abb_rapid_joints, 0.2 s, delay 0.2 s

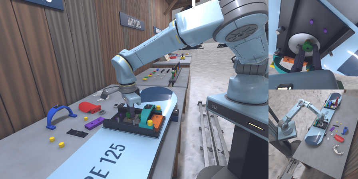R joints -31 67 -68 94 42 81 100, 608 -59 79, -2 -1 -100, 8 -100 1, 23. Torso joints 568. Base. Camera 716 424 325, -25 -92 -30, -96 28 -7
MoveAbsJ [-31.2,66.7,-67.5,93.6,41.6,81.0,100.0], vmax, fine, tool0;
g_MoveTo 22.6;
Set_torso [568.2];
Set_base [0.0,0.0,0.0];

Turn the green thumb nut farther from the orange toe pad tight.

MoveAbsJ [-34.7,73.6,-76.8,94.6,47.5,89.8,138.5], vmax, fine, tool0;
g_MoveTo 0.0;
Set_base [0.0,0.1,0.0];
